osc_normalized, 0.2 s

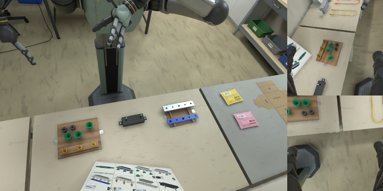R 330 -473 401, 41 -10 -91, -2 -99 10, 126, tips 0 -75 145, 23 95 135, 0 74 147, -23 95 135. L 350 -100 523, 35 -76 -54, -94 -25 -25, 126, tips 0 76 145, 23 -103 129, 0 -74 147, -23 -103 129. Base. Camera 910 -149 972, -47 27 -84, 27 95 15

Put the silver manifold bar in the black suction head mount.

[0.000, 0.000, 0.000, 0.000, 0.000, 0.000, -1.00, 0.000, 0.000, 0.000, 0.000, 0.030, -0.025, 0.000, 0.000, 0.000, 0.000, 0.030, -0.025, 0.000, 0.000, 0.000, 0.000, 0.000, 0.000, -1.00, 0.000, 0.000, 0.000, 0.000, 0.000, 0.000, 0.000, 0.000, 0.000, 0.000, 0.000, 0.000, 0.000, 0.000, 0.000]
